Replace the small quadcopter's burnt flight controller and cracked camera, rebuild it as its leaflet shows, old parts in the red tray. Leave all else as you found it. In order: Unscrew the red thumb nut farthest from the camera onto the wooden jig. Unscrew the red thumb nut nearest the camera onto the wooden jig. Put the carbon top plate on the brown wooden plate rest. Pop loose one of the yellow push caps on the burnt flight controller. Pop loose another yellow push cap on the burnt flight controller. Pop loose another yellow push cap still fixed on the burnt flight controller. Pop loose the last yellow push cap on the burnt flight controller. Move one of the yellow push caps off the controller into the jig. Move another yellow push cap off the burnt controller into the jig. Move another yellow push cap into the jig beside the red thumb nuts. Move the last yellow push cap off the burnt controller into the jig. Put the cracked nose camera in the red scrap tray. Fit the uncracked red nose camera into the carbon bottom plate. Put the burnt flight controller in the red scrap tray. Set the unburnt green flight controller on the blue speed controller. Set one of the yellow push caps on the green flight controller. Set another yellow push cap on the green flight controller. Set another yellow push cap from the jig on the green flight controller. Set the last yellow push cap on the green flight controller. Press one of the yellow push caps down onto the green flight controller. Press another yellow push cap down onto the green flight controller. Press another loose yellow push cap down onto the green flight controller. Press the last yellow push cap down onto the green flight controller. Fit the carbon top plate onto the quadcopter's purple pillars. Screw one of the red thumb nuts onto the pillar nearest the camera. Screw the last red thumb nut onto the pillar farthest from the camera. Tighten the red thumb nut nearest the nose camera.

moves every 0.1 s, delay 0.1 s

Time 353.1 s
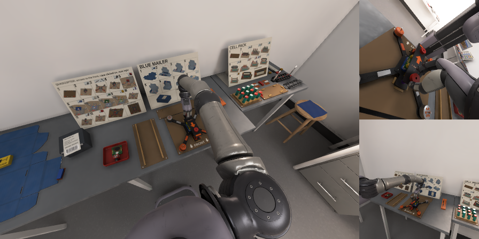C556 R513653358499600500516500401019t514523605i520555606m505556605r492534554e524582315 E478555

Rr500500498
Rr500500498
R499498499500503500500t500512496i499493498r500500498
R499498498500514500500t500513496m499494498r500500498
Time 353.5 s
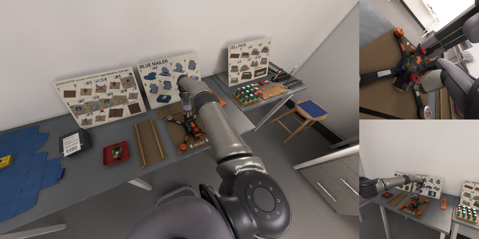C556 R513653358500600500517500401019t514524605i520555605m506555605r492534551e524583315 E478555

R499499498501529500500i499492498r500500498
R499499498501548500500r500501498
R499499498501563500500r500501498
R499499499500573501500
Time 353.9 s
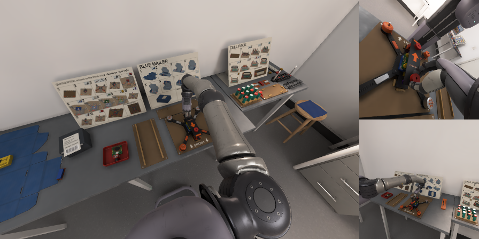C556 R513653358500600501484501401018t513524604i520554605m505555605r492535548e528581316 E478555

R498498499500577501500
R498498499500579501500m500494498r500501499
R498498499499579501500t501515496m500493498e554455484
R498498499500579501500t502516495i498491497m500492497
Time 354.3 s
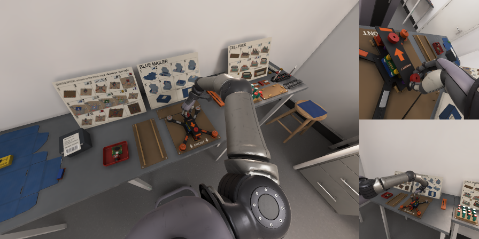C556 R513653359501600501418501443018t513524604i520554605m505555605r492536547e544569316 E478555

R498499499500579501500t502519494i498490497m500492497
R498499499500580501500i498491497
R498499500500580501500t501519494
R499499500500579501500
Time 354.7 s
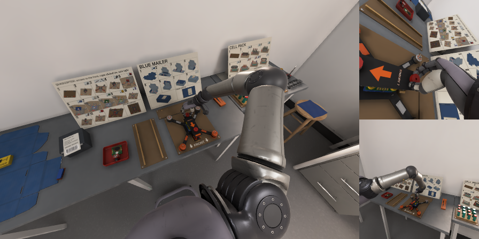C556 R512653359500600500403500525017t513523605i520553605m505554605r492536547e557557310 E478555

R499499500500579500500e508490493
R500499500500579499500
R500498500500579499500
R500499500500578499500
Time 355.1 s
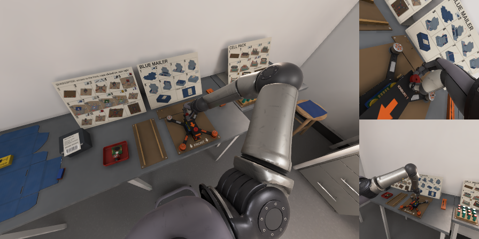C556 R512653359499600499455500589017t511523605i519552605m505554605r492536547e561552307 E478555

R500499500501578498500t504520493i499493498
R500499499501578498500
R500498499501579498500e453514515
R499499499501579499500
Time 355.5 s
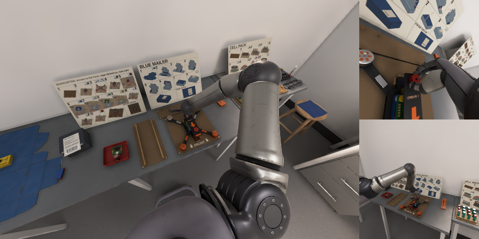C556 R513653359499600500536501593017t512523604i520553605m505554605r492536547e552554311 E478555

R499499499500579499500
R499499499500579499500
R498499498500576499500
R498499498500567500500
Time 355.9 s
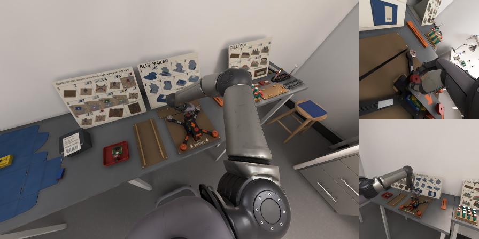C556 R513653359500600500594500534017t512523604i520553605m505554605r492536547e539560315 E478555

R498499498500556500500
R498499498500544500500
R498498498500538500500
R498498498500539500500
